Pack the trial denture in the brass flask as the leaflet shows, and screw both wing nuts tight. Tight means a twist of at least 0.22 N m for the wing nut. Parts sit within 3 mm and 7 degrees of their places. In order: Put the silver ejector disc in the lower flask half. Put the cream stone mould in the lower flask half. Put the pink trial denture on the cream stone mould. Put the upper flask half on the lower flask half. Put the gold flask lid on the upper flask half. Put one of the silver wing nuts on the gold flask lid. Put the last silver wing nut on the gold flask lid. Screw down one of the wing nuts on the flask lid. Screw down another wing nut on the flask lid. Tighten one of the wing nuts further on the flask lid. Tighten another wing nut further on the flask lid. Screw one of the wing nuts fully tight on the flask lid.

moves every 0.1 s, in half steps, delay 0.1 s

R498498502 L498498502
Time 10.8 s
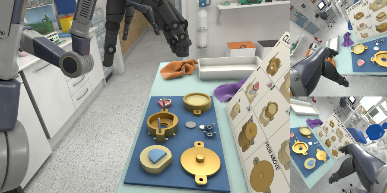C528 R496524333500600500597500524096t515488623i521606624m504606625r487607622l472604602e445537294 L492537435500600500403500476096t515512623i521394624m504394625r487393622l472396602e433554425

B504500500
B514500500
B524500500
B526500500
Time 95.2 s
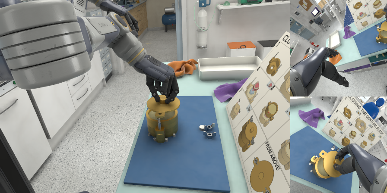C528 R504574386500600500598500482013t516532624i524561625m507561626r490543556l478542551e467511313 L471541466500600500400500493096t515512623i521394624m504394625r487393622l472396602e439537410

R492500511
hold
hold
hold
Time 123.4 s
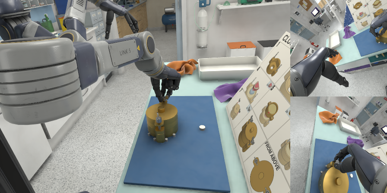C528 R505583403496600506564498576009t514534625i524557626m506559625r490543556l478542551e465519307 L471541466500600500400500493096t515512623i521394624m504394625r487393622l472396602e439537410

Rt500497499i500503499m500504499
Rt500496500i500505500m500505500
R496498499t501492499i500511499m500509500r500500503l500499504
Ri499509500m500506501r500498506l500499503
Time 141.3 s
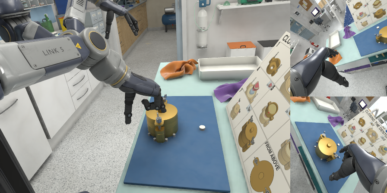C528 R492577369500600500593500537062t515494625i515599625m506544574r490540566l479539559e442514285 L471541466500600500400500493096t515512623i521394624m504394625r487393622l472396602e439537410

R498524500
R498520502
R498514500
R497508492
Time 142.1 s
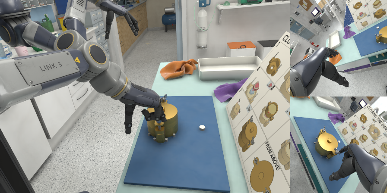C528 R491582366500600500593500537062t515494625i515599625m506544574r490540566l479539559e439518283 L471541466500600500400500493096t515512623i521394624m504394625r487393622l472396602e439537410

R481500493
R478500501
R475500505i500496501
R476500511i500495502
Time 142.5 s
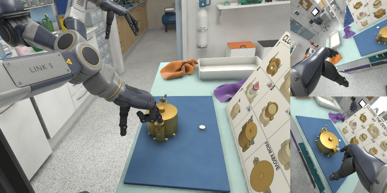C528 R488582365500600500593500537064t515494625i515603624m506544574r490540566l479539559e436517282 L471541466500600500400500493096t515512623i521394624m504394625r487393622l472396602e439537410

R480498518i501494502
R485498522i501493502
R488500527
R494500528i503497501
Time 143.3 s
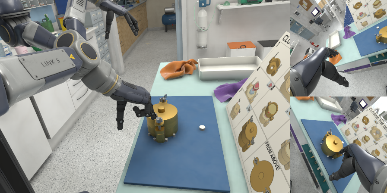C528 R486583372500600500593500536059t515494625i516593627m506544574r490540566l479539559e444518286 L471541466500600500400500493096t515512623i521394624m504394625r487393622l472396602e439537410

R518498504i501506498
R518498498i501508498
R519498492i500510498
R516498486i499510498
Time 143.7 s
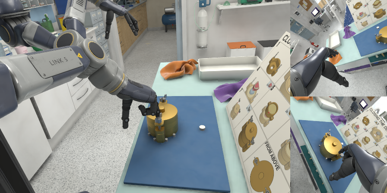C528 R489583372500600500593500537060t515494625i517596626m506544574r490540566l479539559e445518287 L471541466500600500400500493096t515512623i521394624m504394625r487393622l472396602e439537410

R513498481i498507498
R507498479
R501498476i497502499
R495500477i497499499
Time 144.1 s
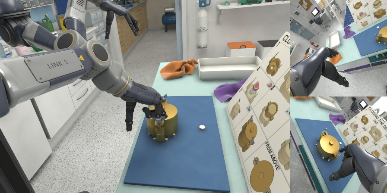C528 R492583369500600500593500537064t515494625i517604625m506544574r490540566l479539559e442518285 L471541466500600500400500493096t515512623i521394624m504394625r487393622l472396602e439537410

R490500481i497497500
R484500484i497496500e481492489
R479500487i498497499
R476500495i498498499
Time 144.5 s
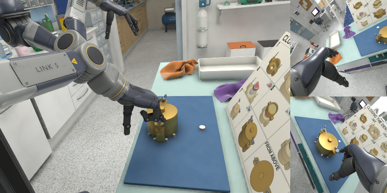C528 R490583365501600500593499537063t515495625i514602625m506544574r490540566l479539559e437518282 L471541466500600500400500493096t515512623i521394624m504394625r487393622l472396602e439537410

R475500503i500499499
R477500509i500498500
R480498516i501497501
R485498522i502496502
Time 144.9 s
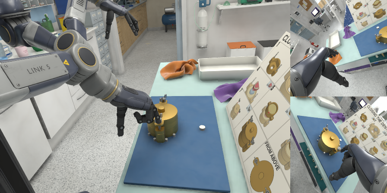C528 R486583365500600500593500536064t515495625i512603623m506544574r490540566l479539559e436518281 L471541466500600500400500493096t515512623i521394624m504394625r487393622l472396602e439537410

R489498525i503495502
R492498527i505496502
R498500532
R505500527i505499502
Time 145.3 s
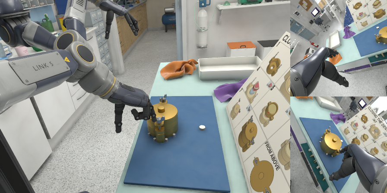C528 R484583369500600500594500535060t515495625i512597625m506544574r490540566l479539559e440519284 L471541465500600500400500493096t515512623i521394624m504394625r487393622l472396602e439537410

R511500522i505502501
R517498512i503503500e515494510
R518498504i502505499
R518498498i500507498
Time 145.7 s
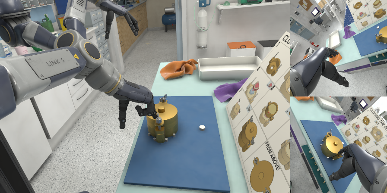C528 R487583373500600500593500536059t515494625i518593627m506544574r490540566l479539559e445519287 L471541466500600500400500493096t515512623i521394624m504394625r487393622l472396602e439537410

R519498494i500508498
R518498488i499508498
R512498483i499507498
R507498479
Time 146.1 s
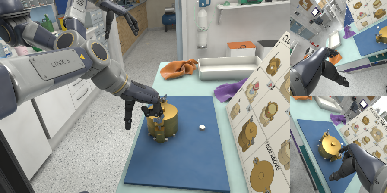C528 R491583371500600500593500537062t515494625i518599626m506544574r490540566l479539559e444519286 L471541466500600500400500493096t515512623i521394624m504394625r487393622l472396602e439537410

R501498476
R495500477i498502499
R490500481i497500500
R486500484i497498500
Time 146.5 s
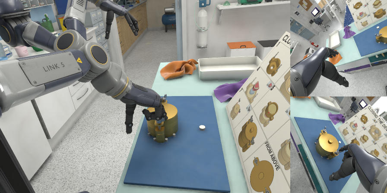C528 R491583367500600500593500537065t515494625i518605624m506544574r490540566l479539559e440519284 L471541466500600500400500493096t515512623i521394624m504394625r487393622l472396602e439537410

R481500487i496495501e483492490
R477500493i496493501
R476500499i496493502
R477500507i498492502
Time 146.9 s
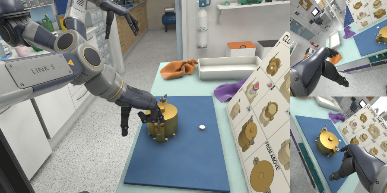C528 R488583365500600500593499537064t515495625i514604624m506544574r490540566l479539559e436518282 L471541466500600500400500493096t515512623i521394624m504394625r487393622l472396602e439537410

R478500511i500492502
R485500510i502491502
R489500507
hold
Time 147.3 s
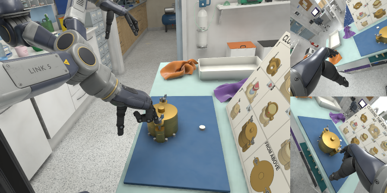C528 R486583366501600500593500536061t515495625i512598625m506544574r490540566l479539559e437518282 L471541466500600500400500493096t515512623i521394624m504394625r487393622l472396602e439537410

Ri503497502
hold
R491500509i503497501
R488500517i503498501
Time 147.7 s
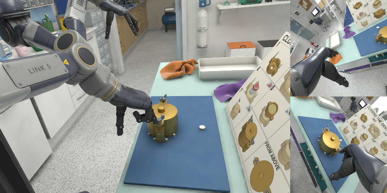C528 R486583366500600500593500536061t515495625i514597626m506544574r490540566l479539559e437518282 L471541466500600500400500493096t515512623i521394624m504394625r487393622l472396602e439537410

R489500523
R495498526i502504499
R501498524i502504498
R507498521i502505498
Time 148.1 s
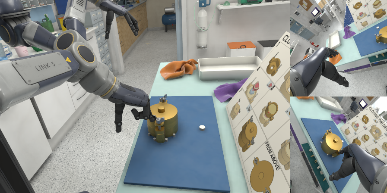C528 R484583370500600500593500536059t515494625i515593627m506544574r490540566l479539559e441519284 L471541466500600500400500493096t515512623i521394624m504394625r487393622l472396602e439537410

R512498516i501508497
R515498510i501510496
R518500504i500513495e509494507
R520500499i500514494
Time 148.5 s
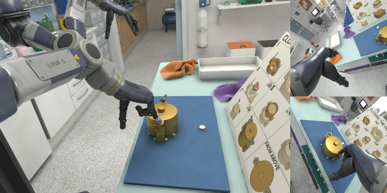C528 R488583373500600500593500537060t515494625i517596626m506544574r490540566l479539559e445519287 L471541466500600500400500493096t515512623i521394624m504394625r487393622l472396602e439537410

R519498490i499513495
R514498484
R509500481i498503500
R503498480i499495503
